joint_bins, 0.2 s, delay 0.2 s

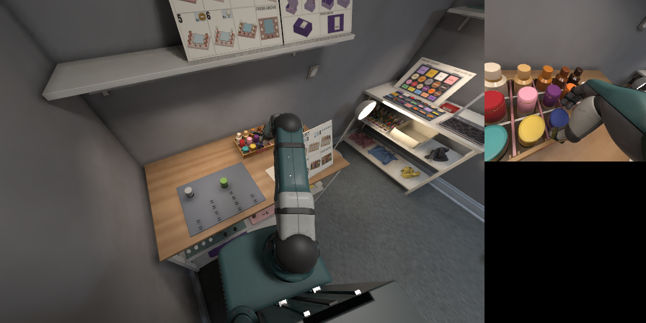R joints 17 62 77 3 27, 740 -183 77, 15 24 -96, 78 -63 -4, 51, tips 15 14 125, 24 80 126, 7 80 126. Torso joints 713. Base. Head -16 51. Camera 14 152 859, 60 -17 -78, -27 -96 0

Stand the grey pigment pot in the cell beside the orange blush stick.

118 112 153 120 126 136 128 128 128 128 128 128 128 128 128 128 128 128 128 128 128
